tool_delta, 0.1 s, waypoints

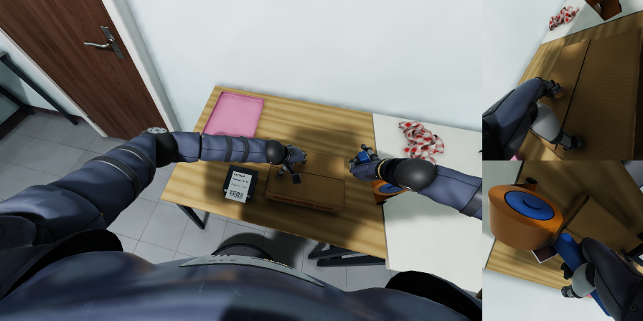R 408 540 328, 22 32 92, -27 93 -26, 0, tips -8 19 123, 19 32 84, 6 29 78, -8 24 74, -19 27 72. L 195 667 348, 3 100 2, -86 4 -51, 96, tips 17 10 123, 21 -106 124, 4 -107 125, -13 -107 121, -28 -104 102. Base. Head 7 60. Camera 757, 0 87 50, 100 0 0

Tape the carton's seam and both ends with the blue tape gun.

R508458507506499532500t499505500i499499498m500499494r500499492l502500498 L500499504500500499500t501498501i500500500m501503500r500500500l500500500 E498499
